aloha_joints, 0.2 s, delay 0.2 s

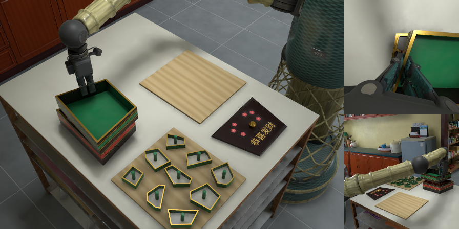R joints 113 53 61 64 -72 -87 -147, 870 -594 148, 1 3 -100, 44 90 3, 6. Torso joints 567. Base. Camera 1444 212 1049, -54 -40 -74, -60 80 0
[1.978, 0.929, 1.062, 1.112, -1.254, -1.513, -2.572, 0.05, 0.567, 0.000, 0.000, 0.000]

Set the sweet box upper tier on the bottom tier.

[1.944, 0.910, 1.095, 1.076, -1.258, -1.510, -2.634, 0.00, 0.568, 0.000, 0.000, 0.000]
